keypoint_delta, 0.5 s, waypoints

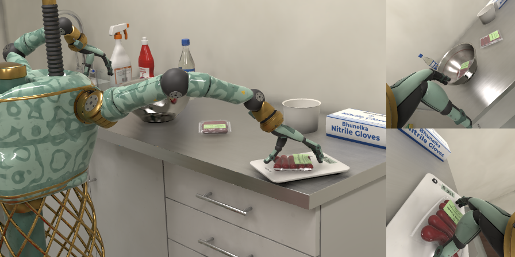R 237 561 1586, 1 100 -5, 100 -1 -6, 81, tips 13 -29 92, 18 107 92, 4 108 93. L -330 402 2081, 3 100 2, -75 3 -66, 81, tips 13 10 103, 18 -89 104, 3 -89 105. Camera 588, -1 28 96, 100 4 0

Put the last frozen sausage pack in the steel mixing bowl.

R499481503t500509506i500493504m500496502 L500500500500500500500500500
